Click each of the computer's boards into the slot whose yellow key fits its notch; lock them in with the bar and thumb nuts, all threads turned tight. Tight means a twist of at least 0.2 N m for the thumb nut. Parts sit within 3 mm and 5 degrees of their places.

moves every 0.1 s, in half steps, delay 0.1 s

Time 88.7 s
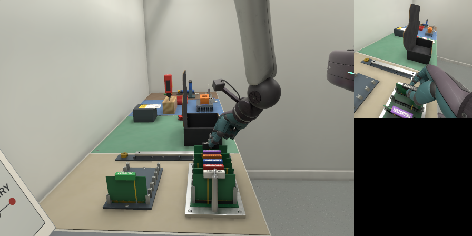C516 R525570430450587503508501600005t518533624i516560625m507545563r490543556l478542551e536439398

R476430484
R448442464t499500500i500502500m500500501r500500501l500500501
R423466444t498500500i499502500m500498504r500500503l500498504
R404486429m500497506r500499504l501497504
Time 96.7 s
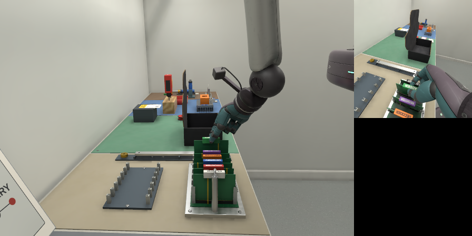C516 R524563422449586501510504599000t515537624i516559625m506545562r490543556l478541551e540432393

R502524502t504525489i504476489l500500501
R502532502t505533484i506469484
R502530502i506468483
R502524502r500500499l500500499
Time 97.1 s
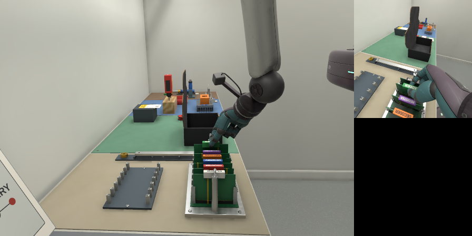C516 R524568422449586501510504599000t515538624i516558625m506545563r490543557l478541552e537437394

R502518502t503525489i504475489
Rt501509497i501491497r500500499l501500500
Rt500499500i500501500r500500501l500500501
R502500500t500497500i500503500r500500501
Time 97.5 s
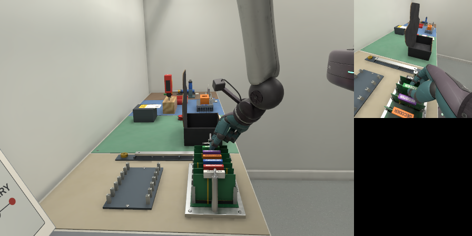C516 R524570422449586501510504599002t515536624i516560625m506545563r490543557l478541552e536440394

Rt500496500i500504500
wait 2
Ri500503500
R502498502
R502494502t501497500
